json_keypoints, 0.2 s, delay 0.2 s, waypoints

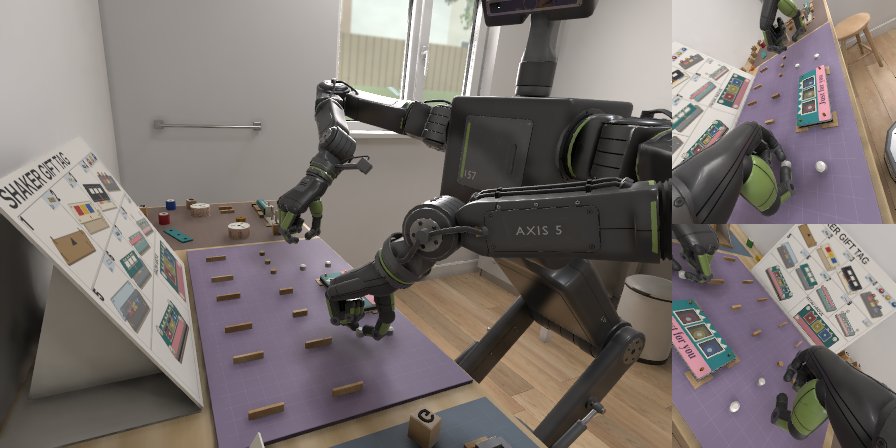R 429 -155 55, 1 0 -100, 94 34 1, 9, tips 17 30 106, 18 64 107, 6 44 74, -10 40 66, -22 39 59. L 438 134 16, 1 1 -100, -48 87 0, 2, tips 18 -34 106, 18 -57 108, 7 -45 63, -10 -42 56, -22 -41 51. Base. Camera 683 568 345, -40 -86 -31, -91 40 5
{"right": {"points": [428.7, -154.6, 175.2, 416.0, -159.6, 55.1, 442.9, -150.0, 55.2], "thumb": [17.4, 30.1, 105.9], "index": [18.2, 63.9, 107.5], "middle": [6.5, 43.7, 73.9], "ring": [-9.9, 39.9, 65.9], "little": [-21.6, 39.4, 59.2]}, "left": {"points": [437.7, 133.0, 135.5, 433.1, 143.5, 15.6, 443.9, 124.1, 15.5], "thumb": [18.0, -34.1, 105.9], "index": [18.4, -57.3, 108.1], "middle": [6.5, -45.3, 63.1], "ring": [-10.3, -41.9, 56.1], "little": [-21.9, -41.5, 51.2]}, "base": [0.0, 0.0, 0.000]}

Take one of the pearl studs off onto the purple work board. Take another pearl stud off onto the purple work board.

{"right": {"points": [428.9, -155.1, 175.4, 416.1, -160.3, 55.3, 443.2, -150.5, 55.5], "thumb": [17.4, 29.9, 105.9], "index": [18.2, 63.2, 107.4], "middle": [6.5, 43.7, 73.5], "ring": [-10.0, 40.6, 65.1], "little": [-21.4, 39.2, 59.3]}, "left": {"points": [438.3, 133.2, 127.5, 433.7, 142.6, 7.6, 443.3, 125.0, 7.5], "thumb": [18.2, -39.1, 103.0], "index": [19.4, -52.3, 106.1], "middle": [6.5, -44.0, 64.2], "ring": [-10.4, -42.9, 56.1], "little": [-21.3, -41.0, 51.6]}, "base": [-0.3, -0.6, 0.000]}
